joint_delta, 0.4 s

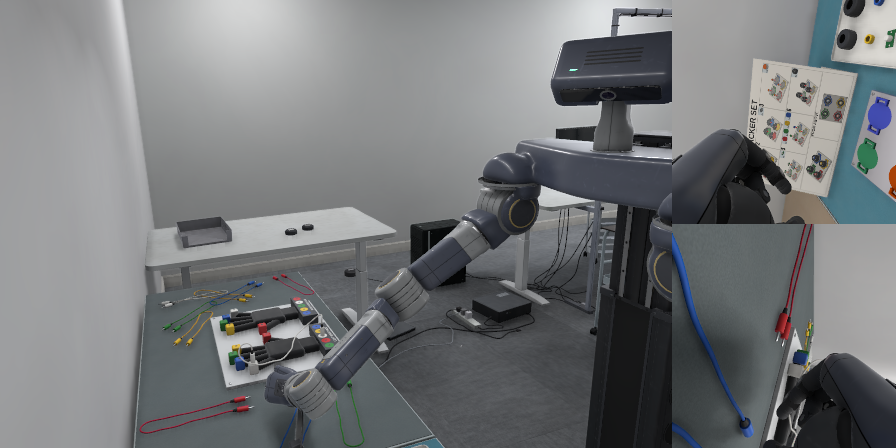R joints 3 56 -70 28 -2 -98 50, 567 -301 804, -50 -66 -56, 79 -61 0, 11, tips 15 28 124, 15 65 125, 6 43 75, -10 40 66, -21 39 60. L joints 94 43 -37 136 51 -105 -41, 321 446 1076, 20 61 -77, -95 31 0, 12, tips 15 -28 124, 15 -66 126, 7 -43 74, -10 -40 66, -21 -39 60. Torso joints 581. Base. Camera 775 659 1451, -31 -92 -25, -94 33 -4

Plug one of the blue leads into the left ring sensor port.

R502500500499499503499501t500500501i500500500m500500499r500500500l500500500 L499501500501501498503501t500500500i500500500m500500500r500500499l500500500 B500500500
